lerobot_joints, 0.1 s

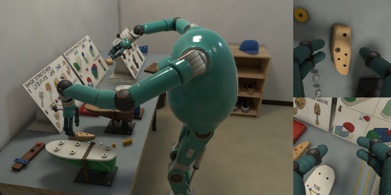R joints 44 83 -37 119 69 -42 114, 522 -262 220, 67 38 -64, 49 -87 0, 47, tips 0 -33 145, 12 32 147, -12 32 146. L joints 61 50 -43 64 -106 90 -70, 555 333 59, -1 -9 -100, 0 -100 9, 56, tips 0 37 146, 12 -36 146, -12 -36 146. Torso joints 487. Base. Camera 12 1361 834, 15 -86 -48, -98 -17 0
{"right_j1.pos": 44.5, "right_j2.pos": 83.4, "right_j3.pos": -37.1, "right_j4.pos": 119.1, "right_j5.pos": 68.6, "right_j6.pos": -41.8, "right_j7.pos": 114.3, "right_grip.pos": 38, "right_thumb_x.pos": 0.0, "right_thumb_y.pos": -32.7, "right_thumb_z.pos": 145.4, "right_index_x.pos": 11.5, "right_index_y.pos": 31.7, "right_index_z.pos": 146.6, "right_middle_x.pos": -11.5, "right_middle_y.pos": 31.8, "right_middle_z.pos": 146.2, "left_j1.pos": 61.0, "left_j2.pos": 50.4, "left_j3.pos": -43.4, "left_j4.pos": 64.1, "left_j5.pos": -106.2, "left_j6.pos": 90.3, "left_j7.pos": -70.4, "left_grip.pos": 44, "left_thumb_x.pos": 0.0, "left_thumb_y.pos": 37.1, "left_thumb_z.pos": 145.7, "left_index_x.pos": 11.5, "left_index_y.pos": -35.7, "left_index_z.pos": 146.5, "left_middle_x.pos": -11.5, "left_middle_y.pos": -35.7, "left_middle_z.pos": 146.5, "t1.pos": 487.1, "forward.pos": 0.0, "left.pos": 0.0, "turn_left.pos": 0.0}

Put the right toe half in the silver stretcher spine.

{"right_j1.pos": 44.5, "right_j2.pos": 83.4, "right_j3.pos": -37.1, "right_j4.pos": 119.2, "right_j5.pos": 68.6, "right_j6.pos": -41.7, "right_j7.pos": 114.3, "right_grip.pos": 38, "right_thumb_x.pos": 0.0, "right_thumb_y.pos": -32.9, "right_thumb_z.pos": 145.4, "right_index_x.pos": 11.5, "right_index_y.pos": 32.5, "right_index_z.pos": 146.6, "right_middle_x.pos": -11.5, "right_middle_y.pos": 31.6, "right_middle_z.pos": 146.2, "left_j1.pos": 60.1, "left_j2.pos": 48.8, "left_j3.pos": -44.4, "left_j4.pos": 61.7, "left_j5.pos": -107.1, "left_j6.pos": 87.7, "left_j7.pos": -71.6, "left_grip.pos": 44, "left_thumb_x.pos": 0.0, "left_thumb_y.pos": 37.4, "left_thumb_z.pos": 145.7, "left_index_x.pos": 11.5, "left_index_y.pos": -36.0, "left_index_z.pos": 146.5, "left_middle_x.pos": -11.5, "left_middle_y.pos": -36.0, "left_middle_z.pos": 146.5, "t1.pos": 487.0, "forward.pos": 0.0, "left.pos": -0.2, "turn_left.pos": 0.0}
